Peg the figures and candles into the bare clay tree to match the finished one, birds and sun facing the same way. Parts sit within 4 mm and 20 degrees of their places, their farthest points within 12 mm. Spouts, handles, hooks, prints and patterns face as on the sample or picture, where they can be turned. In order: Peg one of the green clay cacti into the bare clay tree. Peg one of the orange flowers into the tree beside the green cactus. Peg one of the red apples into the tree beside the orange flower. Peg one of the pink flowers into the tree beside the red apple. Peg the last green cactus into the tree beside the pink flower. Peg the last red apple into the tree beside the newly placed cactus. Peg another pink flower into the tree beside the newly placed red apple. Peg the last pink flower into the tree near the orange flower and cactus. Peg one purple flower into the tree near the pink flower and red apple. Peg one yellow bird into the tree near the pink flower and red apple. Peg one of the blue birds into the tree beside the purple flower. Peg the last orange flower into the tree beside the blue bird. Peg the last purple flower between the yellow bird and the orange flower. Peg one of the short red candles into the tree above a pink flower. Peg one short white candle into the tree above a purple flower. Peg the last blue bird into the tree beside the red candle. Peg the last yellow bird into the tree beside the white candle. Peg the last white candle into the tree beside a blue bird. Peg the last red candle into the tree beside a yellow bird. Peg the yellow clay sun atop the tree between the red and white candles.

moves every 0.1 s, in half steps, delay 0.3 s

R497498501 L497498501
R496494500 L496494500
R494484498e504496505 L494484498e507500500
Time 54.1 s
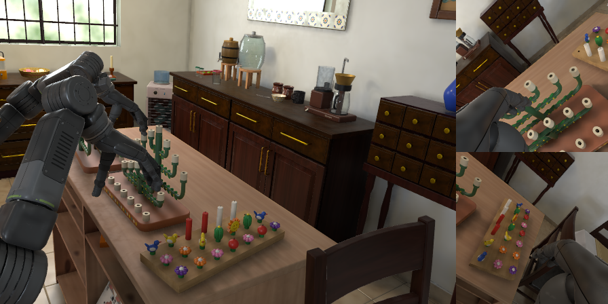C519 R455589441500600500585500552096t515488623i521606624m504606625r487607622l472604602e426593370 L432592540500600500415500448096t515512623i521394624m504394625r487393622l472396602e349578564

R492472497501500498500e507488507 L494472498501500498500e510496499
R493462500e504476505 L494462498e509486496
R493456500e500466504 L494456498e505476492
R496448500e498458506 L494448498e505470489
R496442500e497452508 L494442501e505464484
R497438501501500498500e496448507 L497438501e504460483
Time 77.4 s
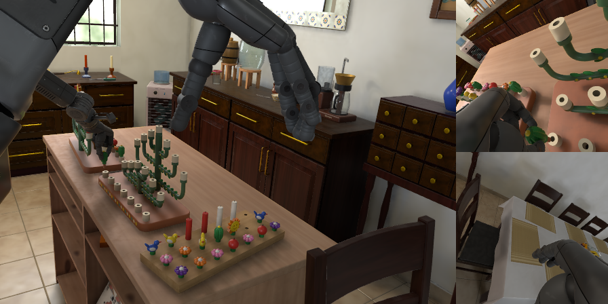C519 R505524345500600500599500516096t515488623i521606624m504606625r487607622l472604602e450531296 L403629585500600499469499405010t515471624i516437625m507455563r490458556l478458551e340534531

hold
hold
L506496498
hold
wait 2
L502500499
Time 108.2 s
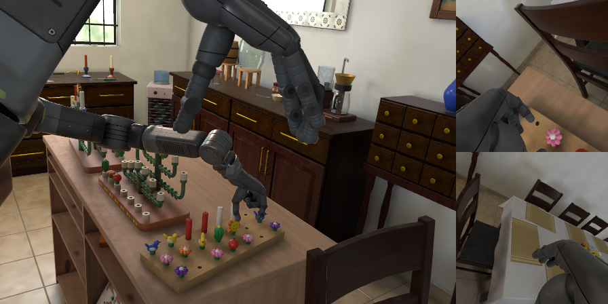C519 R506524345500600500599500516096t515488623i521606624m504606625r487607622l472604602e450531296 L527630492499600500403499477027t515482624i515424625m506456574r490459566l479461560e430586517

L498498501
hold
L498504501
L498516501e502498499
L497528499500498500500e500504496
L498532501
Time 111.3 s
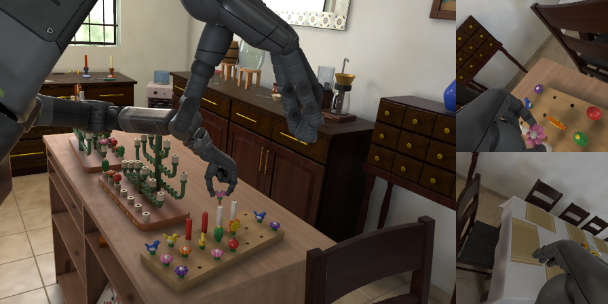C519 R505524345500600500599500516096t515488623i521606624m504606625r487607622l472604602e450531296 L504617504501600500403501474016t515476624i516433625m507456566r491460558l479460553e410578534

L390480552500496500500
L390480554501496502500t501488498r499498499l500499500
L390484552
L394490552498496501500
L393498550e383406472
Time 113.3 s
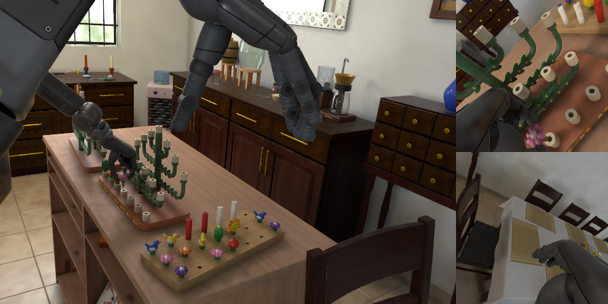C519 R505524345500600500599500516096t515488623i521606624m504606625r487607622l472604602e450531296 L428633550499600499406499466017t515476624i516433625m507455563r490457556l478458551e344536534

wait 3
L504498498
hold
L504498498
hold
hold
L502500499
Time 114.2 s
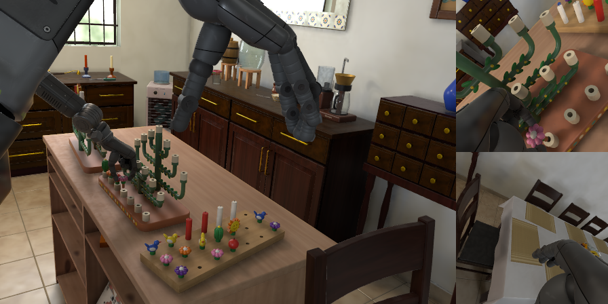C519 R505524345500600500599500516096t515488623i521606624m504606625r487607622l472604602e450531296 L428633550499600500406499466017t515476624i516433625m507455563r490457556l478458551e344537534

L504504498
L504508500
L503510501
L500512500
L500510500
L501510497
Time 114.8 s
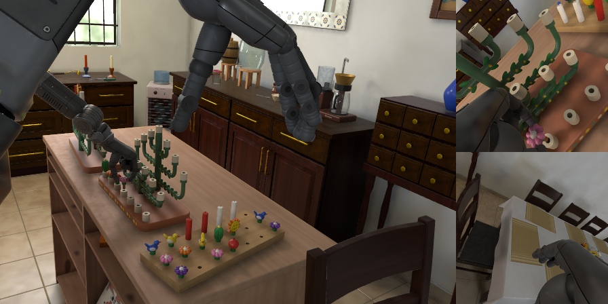C519 R505524345500600500599500516096t515488623i521606624m504606625r487607622l472604602e450531296 L429634550499600500406499466017t515476624i516433625m507455563r490457556l478458551e345538535

L501510497t502488497
L501510497
L502510499
L502510499i501510498
L502510499
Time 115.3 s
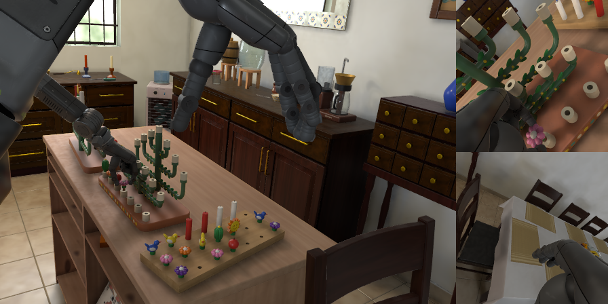C519 R505524345500600500599500516096t515488623i521606624m504606625r487607622l472604602e450531296 L429637550499600500406499466017t515476624i516433625m507455563r490457556l478458551e346540536

L500508500
hold
L502498499
L502498499
hold
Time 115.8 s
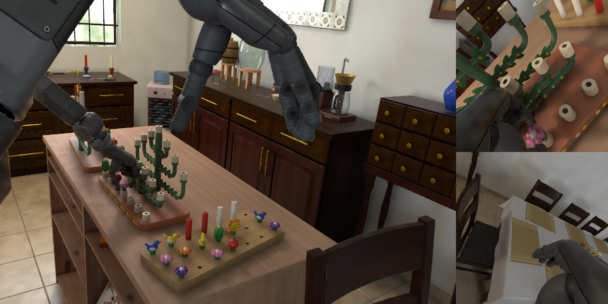C519 R505524345500600500599500516096t515488623i521606624m504606625r487607622l472604602e450531296 L429640550500600500406499466017t516475624i515433626m507455563r490457556l478458551e346542536

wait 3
Lt501490498i501510498
L502496499t500496499i500504499
Lt500501500i500499500
Lt500501500
Lt500502500i500498500
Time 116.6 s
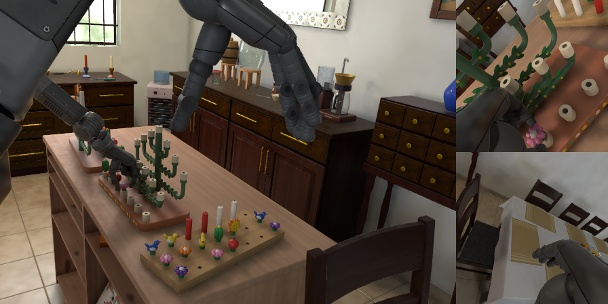C519 R505524345500600500599500516096t515488623i521606624m504606625r487607622l472604602e450531296 L429640550499600500406499466017t516475624i515433626m507455563r490457556l478458551e346542536

L500496500t500502500i500498500
L500482500t500504500i500495500m500500501
L501468497t500504500i500495500m500501505r500501502l500500503
L501456491t500502500m500502507r500502506l501502505
L498450481t499499500i500502499m500501510r500503510l501503508
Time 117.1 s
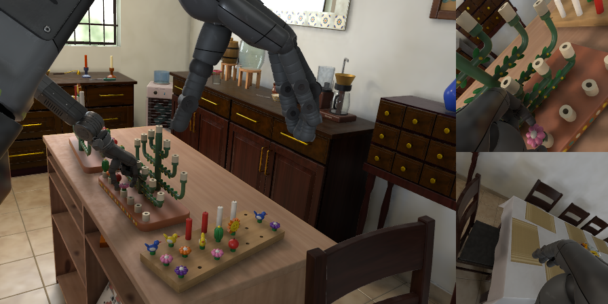C519 R505524345500600500599500516096t515488623i521606624m504606625r487607622l472604602e450531296 L429639550499600500406499466020t516478624i515430626m507455563r490457556l478458551e346541536

L502438469502504499500t500494500i501507499r500502507l501502505
L511430454502506499500t500498500i500502500r500501505l500501504
L527426442502510499500t500497500i500502500r500500501l500500501
L545432433503512501500t500501500i500498500r500500501
L566444426503516503500i500499500
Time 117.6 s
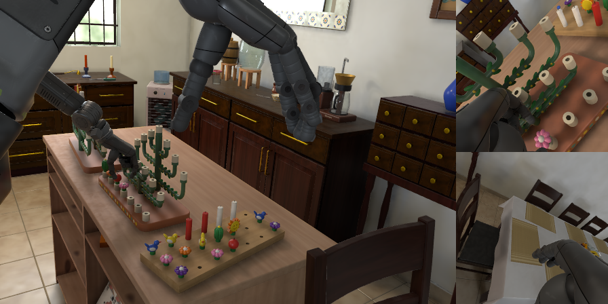C519 R505524345500600500599500516096t515488623i521606624m504606625r487607622l472604602e450531296 L429629548499600500406500467022t515479624i515429625m507457573r490460564l479461558e343535533

L584458422505516502500
L594472425504518500500
L601480426504520500500
L602486428506522499500
L602490430509522501500
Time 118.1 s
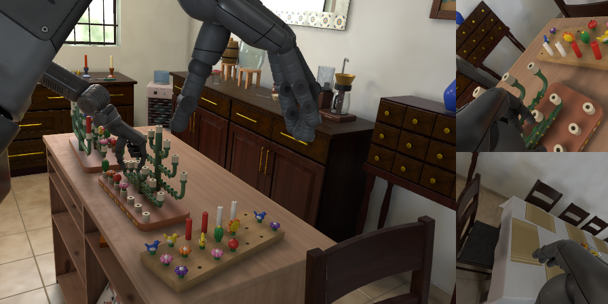C519 R505524345500600500599500516096t515488623i521606624m504606625r487607622l472604602e450531296 L440614531499600503403499477021t515478624i515429625m507456574r490460566l478461559e346535534

L601494430509520501500
L599496431509520501500
L600500433508518499500e627590491
L602506434510518498500e627574480
L604518438510518498500e624562468
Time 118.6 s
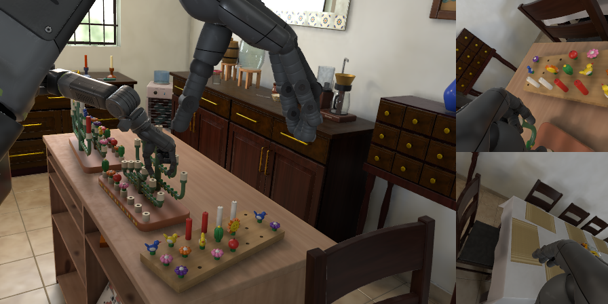C519 R505524345500600500599500516096t515488623i521606624m504606625r487607622l472604602e450531296 L465611514499600509400500495021t515478624i515429625m507456574r490460566l478461559e370558544

L603530440508516499500e615560459
L598544449508514499500
L588554457506510499500
L573558466504506498500
L553554477
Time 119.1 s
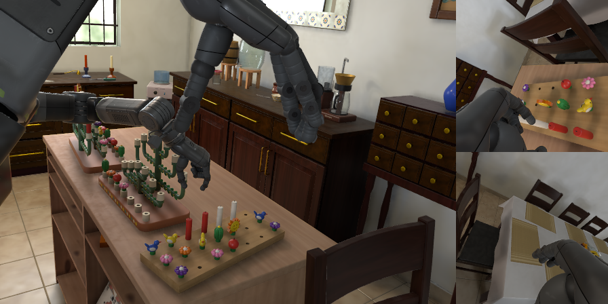C519 R505524345500600500599500516096t515488623i521606624m504606625r487607622l472604602e451531296 L490614499501599516400500510021t515478624i515429625m507456574r490460566l478461559e401576538

L530548489501502497500
L514536496
L502520499
hold
hold
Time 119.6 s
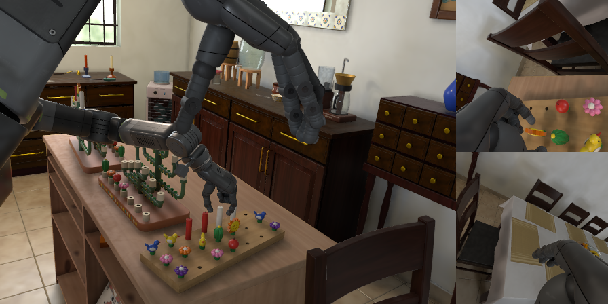C519 R506524345500600500599500516096t515488623i521606624m504606625r487607622l472604602e450531296 L507627492502598519401499515021t515478624i515429625m507456574r490460566l478461559e416586529

L498498501
hold
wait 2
L494496502
hold
hold
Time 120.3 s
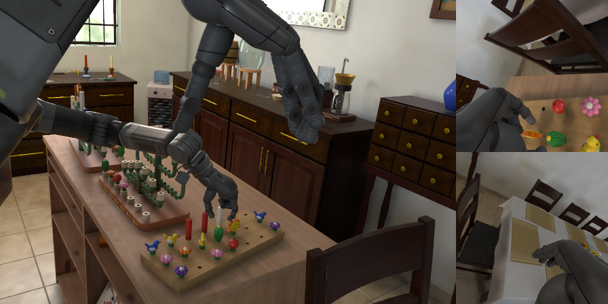C519 R505524345500600500599500516096t515488623i521606624m504606625r487607622l472604602e451531296 L508630492503598520401500515021t515478624i515429625m507456574r490460566l478461559e416587528

hold
L497512499
L497524499
L497536499
L498538501
L498540501
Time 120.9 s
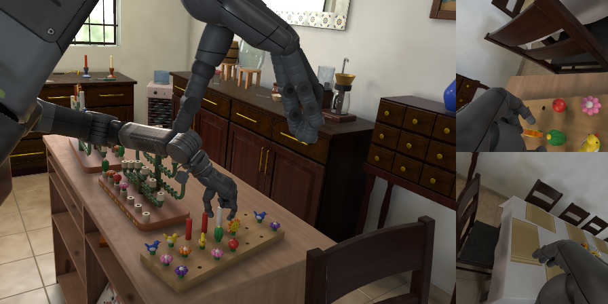C519 R505524345500600500599500516096t515488623i521606624m504606625r487607622l472604602e451531296 L507630492503598519401500515021t515478624i515429625m507456574r490460566l478461559e415587528

L496538502
L497530499
L497520499t500498500i500502500
L498510501t500496500i500504500
L498504501
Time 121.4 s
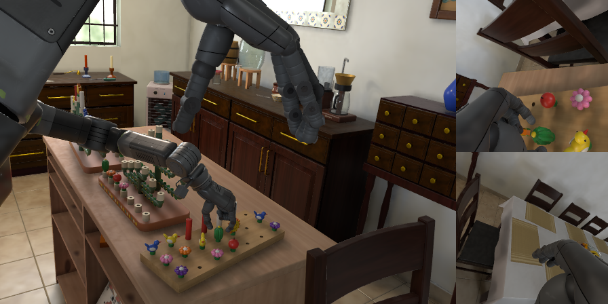C519 R505524345500600500599500516096t515488623i521606624m504606625r487607622l472604602e451531296 L507640492503598519401500515021t515478624i515429625m507456574r490460566l478461559e414591527

Lt500496500i500504500
Lt500497500i500504500
Lt500497500i500504500
L497496499t500497500i500504500
L497484499t499497500i499500500
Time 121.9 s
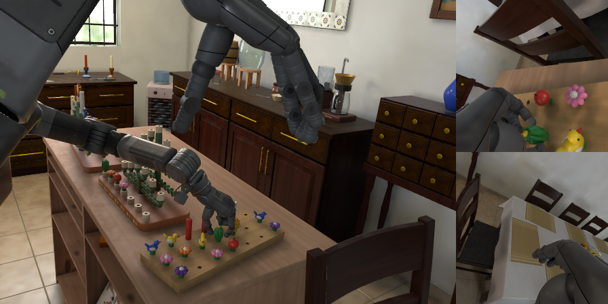C519 R505524345500600500599500516096t515488623i521606624m504606625r487607622l472604602e451531296 L507643492503598520401500515015t515474624i516432625m507456574r490460566l478461559e414592526

L496468502t500498500i500503499
L496452502t500494499i501508498m500500498r500499498l501500498
L493444503t501490497i502512496m500500497r500500497
L476432506m500500497l501499497e490466522
L458424514500502500500t501488497i501511497m500500497r500500497
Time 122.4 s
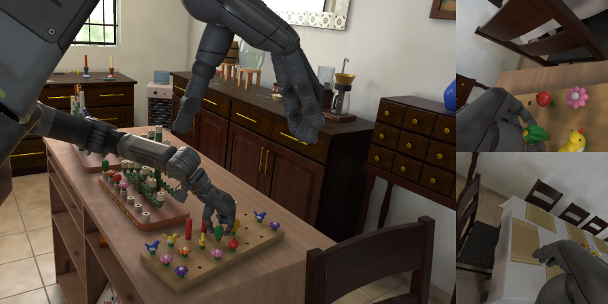C519 R505524345500600500599500516096t515488623i521606624m504606625r487607622l472604602e451531296 L507641492503598520401500515011t515472624i515435626m507456574r490460566l478461559e414591527

L435424521498506501500m500500497r500500497l501500498
L419430530498508501500i501510498m500500497r500500497l500500498
L407440542498510501500m500500497r500500497l500500498
L402452551498512501500
L401464558496514502500m500500497r500499497l500499498
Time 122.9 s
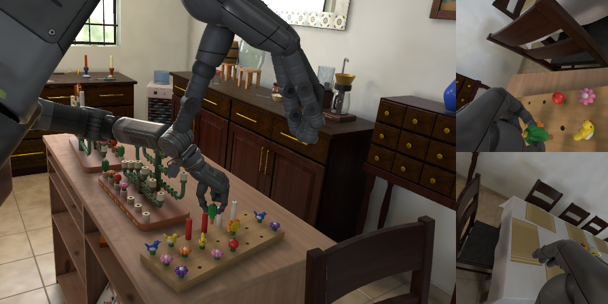C519 R505524345500600500599500516096t515488623i521606624m504606625r487607622l472604602e450531296 L500625494504598519401500517010t515471624i515437625m507456570r490460562l479460556e409583533

L401476562496514502500
L402484566498514501500t502489497m500500497r500499498l500499498
L403490568501516502500
L405496567501516502500
L404502570500514500500m499499499r500499499l500499499
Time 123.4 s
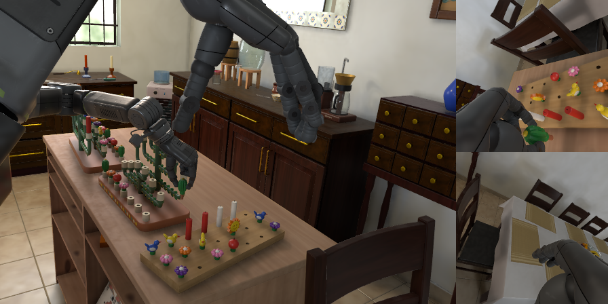C519 R505524345500600500599500516096t515488623i521606624m504606625r487607622l472604602e451531296 L477614506505598517404500527010t515471624i515437626m507456565r490459558l478459553e383568543

L406514571500512500500
L413526570502510499500e430432469
L421540565502508499500t501489497r500498499e443460474
L429548557502506499500
L444552546
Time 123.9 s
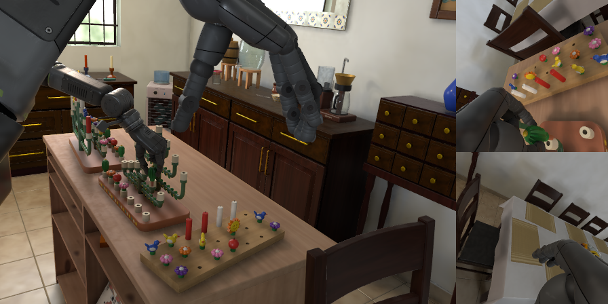C519 R505524345500600500599500516096t515488623i521606624m504606625r487607622l472604602e451531296 L454615523507598517408500538010t515471624i515437626m506455563r490458557l478458551e356544540

L458552533
L477544518501502502500
L488534507
L498518501
hold
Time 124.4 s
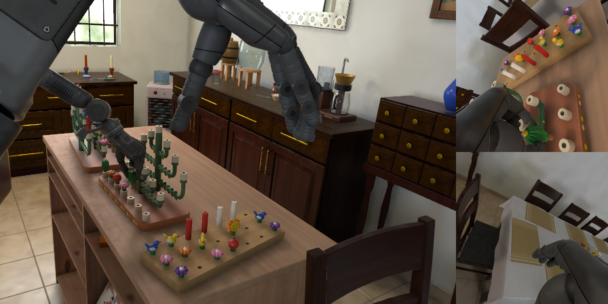C519 R505524345500600500599500516096t515488623i521606624m504606625r487607622l472604602e451531296 L438626537509598517409501542010t515471624i515437626m506455563r490457556l478458551e347539536

hold
hold
hold
hold
L503498497
hold
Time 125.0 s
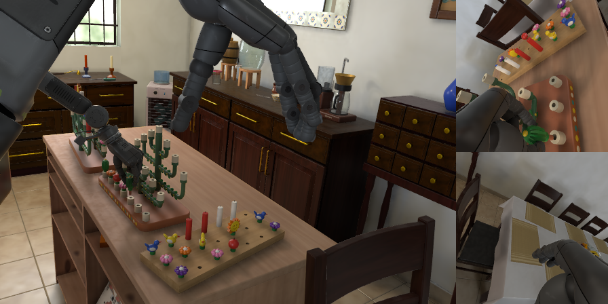C519 R505524345500600500599500516096t515488623i521606624m504606625r487607622l472604602e450531296 L436631538508598518409500543010t515471624i515437626m506455563r490457556l478458551e347540536

hold
L502498499
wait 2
L502500499
L504506500
L504510500
L503510501
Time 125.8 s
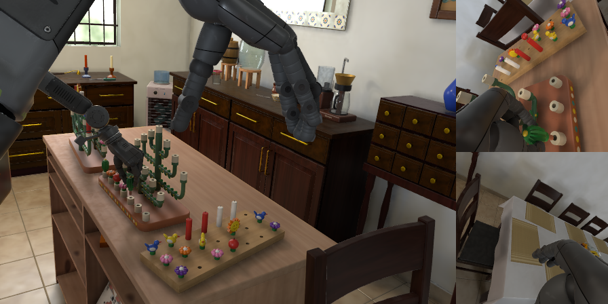C519 R505524345500600500599500516096t515488623i521606624m504606625r487607622l472604602e450531296 L436631538508598518410500543010t515471624i515437626m506455563r490457556l478458551e348540537

L502510499
L501510497
L499510498
L499498498
L500496500500500500500
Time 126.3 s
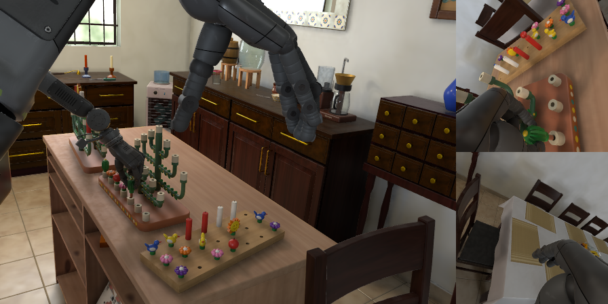C519 R505524345500600500599500516096t515488623i521606624m504606625r487607622l472604602e450531296 L437633538508598518410500543010t515471624i515437626m506455563r490457556l478458551e349541537

hold
hold
hold
L501498497
hold
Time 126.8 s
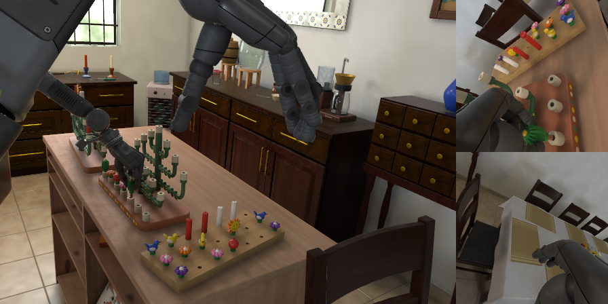C519 R505524345500600500599500516096t515488623i521606624m504606625r487607622l472604602e450531296 L437633538509598518409500543010t515471624i515437626m506455563r490457556l478458551e349542537

L501494497
L499492498
L497492499499500498500
L497498497
L498500496501500497500
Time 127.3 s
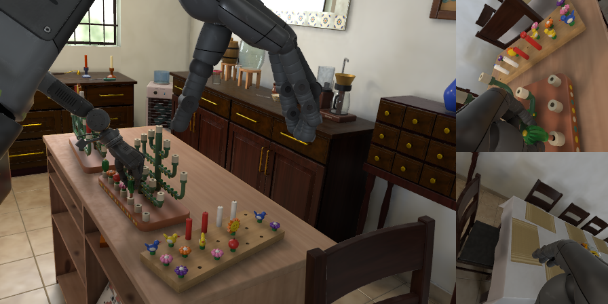C519 R505524345500600500599500516096t515488623i521606624m504606625r487607622l472604602e450531296 L437633538509598518410500543010t515471624i515437626m506455563r490457556l478458551e349541537

L501502497
L502504499
L502506499
L502506499
L499506498
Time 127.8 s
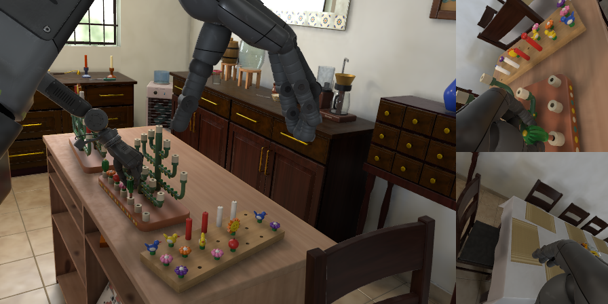C519 R505524345500600500599500516096t515488623i521606624m504606625r487607622l472604602e450531296 L436633538510598518410501543010t515471624i515437626m506455563r490457556l478458551e348541537

L499506498
L499508498
L502510499
L502510499
L502510499
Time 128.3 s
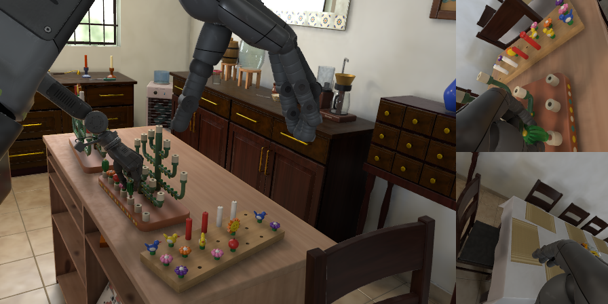C519 R505524345500600500599500516096t515488623i521606624m504606625r487607622l472604602e451531296 L436635538510598518409501543010t515471624i515437626m506455563r490457556l478458551e349542537

L499510498
hold
hold
L502498499
hold
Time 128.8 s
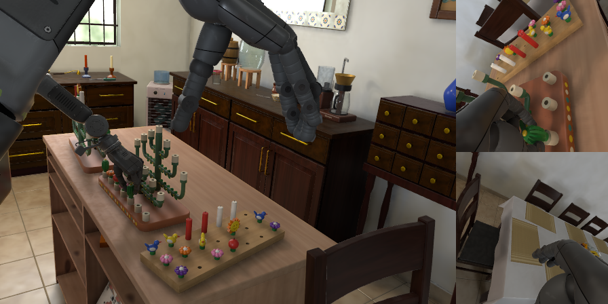C519 R505524345500600500599500516096t515488623i521606624m504606625r487607622l472604602e450531296 L437638538510598518410501543010t515471624i515437626m506455563r490457556l478458551e350543538

hold
hold
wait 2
L499498498t501493499i501508498
Lt500498500i500502500
L500496500t500501500i500499500
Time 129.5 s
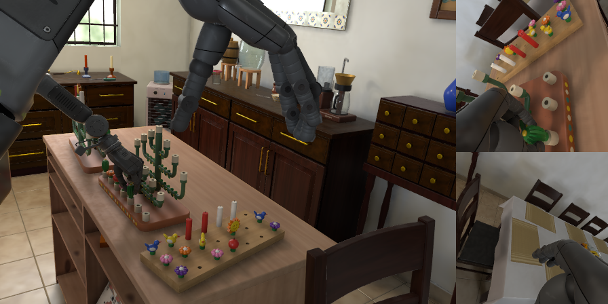C519 R505524345500600500599500516096t515488623i521606624m504606625r487607622l472604602e450531296 L437638538510598518409501543010t515471624i515437626m506455563r490457556l478458551e350543538

Lt500501500i500498500
Lt500502500i500498500
L501496497t500502500i500498500
L501482497t500505500i500495500m500500502r500501502l500501501
L501464497t501503500m500500504r500504504l501502504
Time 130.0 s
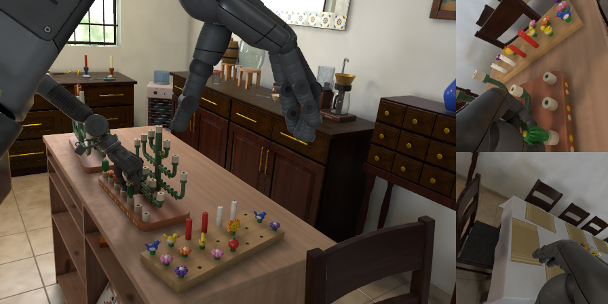C519 R505524345500600500599500516096t515488623i521606624m504606625r487607622l472604602e450531296 L436637538510598518410501543013t514473624i515435626m506455563r490457556l478458551e350543538

L503448497m500500505r500501505l500501503
L508436494m500500506r500501503l501502505
L520432485t500503500i500497500m500501507r499499505l500500503
L536430473499500503500m500502505l500500503
L559434459497498503500t500503500m500501504l500500502
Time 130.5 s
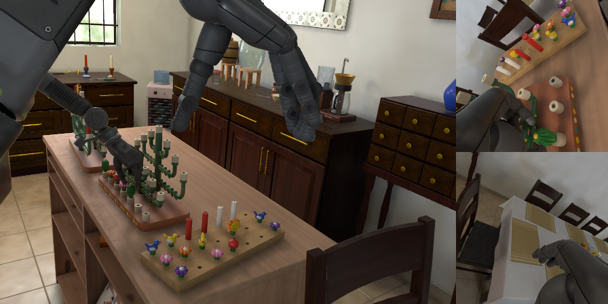C519 R505524345500600500599500516096t515488623i521606624m504606625r487607622l472604602e451531296 L437630537510598518409501542019t515476624i515429626m506455567r490459560l478459554e348541537

L574436449497498503500r500500502
L588442440495496504500
L592452436493494503500l501500501
L596466435493492503500r500501501
L598476434493492503500l501501501
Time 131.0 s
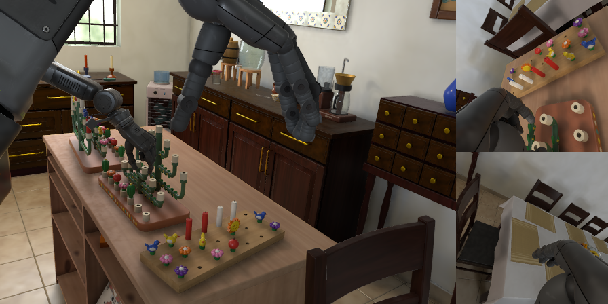C519 R505524345500600500599500516096t515488623i521606624m504606625r487607622l472604602e450531296 L449614529508598517409500542023t515479624i515426626m506457574r490459565l478460558e350539537

L600488433493492503500
L600494433490492502500
L599502431490494502500e625584487
L599506431490494502500e622572476
L597518432493494503500e618562466
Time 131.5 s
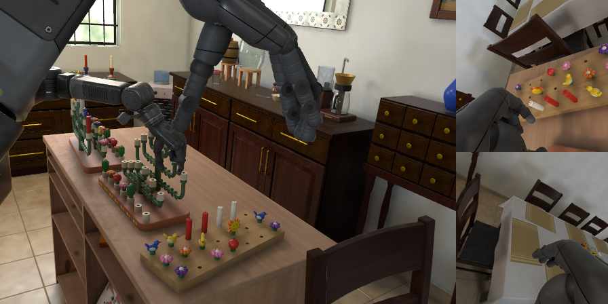C519 R505524345500600500599500516096t515488623i521606624m504606625r487607622l472604602e451531296 L472608513504599511407499536023t515479624i515426626m506457574r490460566l479461560e372559544

L593528434492492501500
L590540435494494501500
L587548439494494501500
L580556444
L574560449497498499500
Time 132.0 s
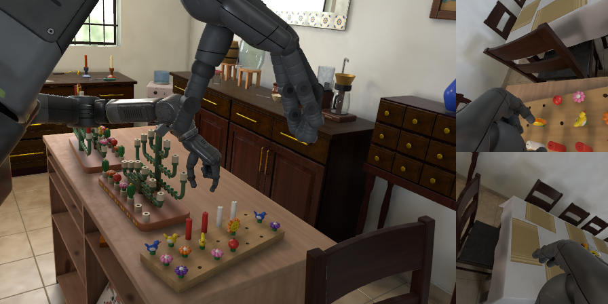C519 R505524345500600500599500516096t515488623i521606624m504606625r487607622l472604602e451531296 L496612496500600503405500530023t515479624i515426626m506457574r490460566l479461560e402577537

L560560457
L545554468
L526546480
L513534490
L504518498
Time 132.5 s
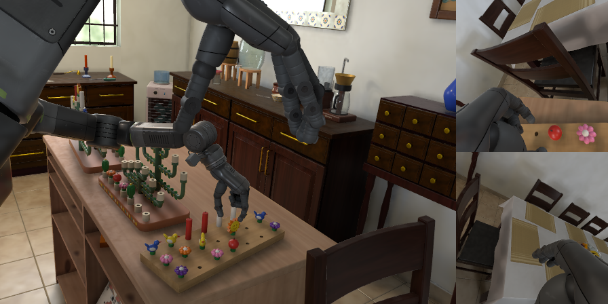C519 R506524345500600500599500516096t515488623i521606624m504606625r487607622l472604602e450531296 L515626483499600500404499528023t515479624i515426626m506457574r490460566l479461560e421587525

hold
L498498501
hold
hold
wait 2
L494498502
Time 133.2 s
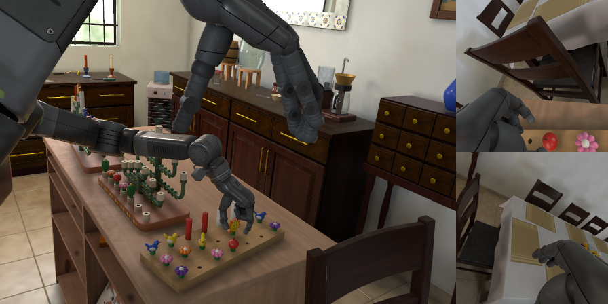C519 R505524345500600500599500516096t515488623i521606624m504606625r487607622l472604602e450531296 L518633481500600500404500528023t515479624i515426626m506457574r490460566l479461560e424591521

hold
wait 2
L498510501
L498522501500498500500
L497530499
L497528499
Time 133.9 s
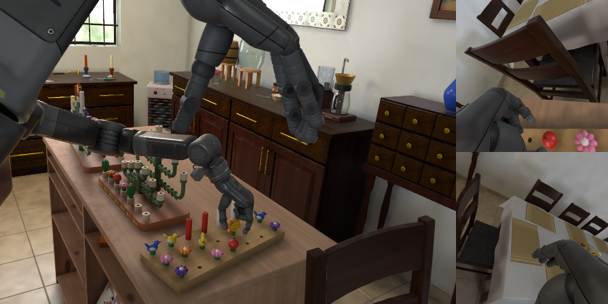C519 R505524345500600500599500516096t515488623i521606624m504606625r487607622l472604602e450531296 L518633482500600500404500528023t515479624i515426626m506457574r490460566l479461560e423591521

L497532499
L498534501
L498530501
L498522501t500497500i500505499
L498510501t500495500i500507499
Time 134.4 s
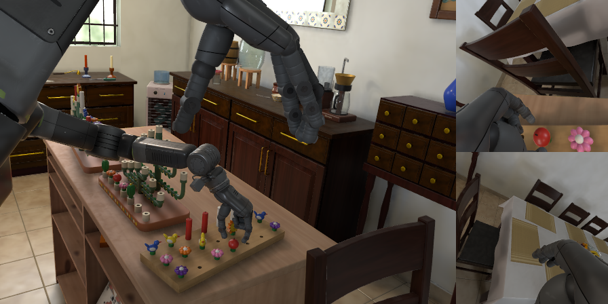C519 R505524345500600500599500516096t515488623i521606624m504606625r487607622l472604602e450531296 L517640481500600500404500528023t515479624i515426626m506457574r490460566l479461560e423593520

L498502501
Lt500496500i500504500
Lt500496500i500504500
Lt500496500
Lt500499500i500501500
